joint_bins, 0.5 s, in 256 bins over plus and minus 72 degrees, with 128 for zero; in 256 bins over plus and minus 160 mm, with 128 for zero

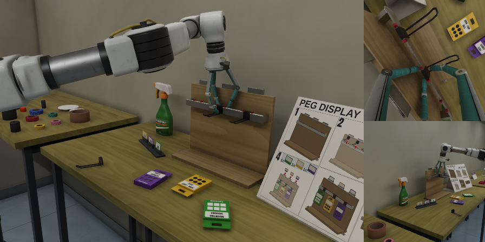R joints 108 34 -96 70 95 -89 -89, 748 -268 222, 19 -1 -98, -56 82 -11, 32, tips 0 -22 200, 21 12 200, -19 10 200. Torso joints 397. Base. Camera -67 -1004 485, 63 73 -27, 76 -65 1

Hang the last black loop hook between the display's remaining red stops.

136 136 130 158 133 123 155 56 128 128 128 125 126 128 128 128 128 129 128 128 128
